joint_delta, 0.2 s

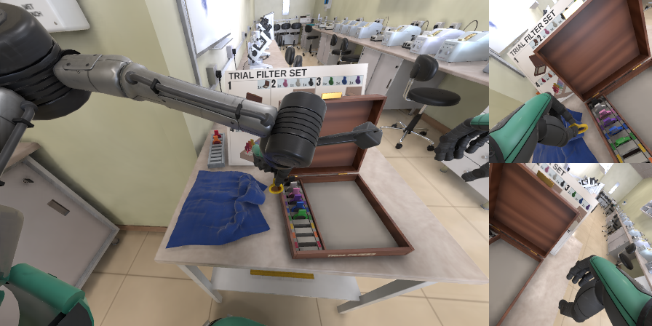R joints 83 79 -53 117 80 -72 23, 519 -294 181, 1 0 -100, 97 25 1, 40, tips 15 19 124, 21 74 125, 4 74 125, -12 75 122, -28 77 109. L joints 128 30 -105 125 73 -90 113, 446 43 132, 0 0 -100, -95 -32 0, 0, tips 15 -39 124, 16 -56 126, 6 -43 70, -10 -41 62, -21 -39 56. Torso joints 175. Base. Head 17 31. Camera 180 26 424, 70 25 -67, 28 -96 -6

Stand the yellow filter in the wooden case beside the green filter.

R500500500500500500500501t500500500i500500500m500500500r500500500l500500500 L494404522478530480564500t500497499i500505499m500500500r500500500l500500501 B500500500 E500500
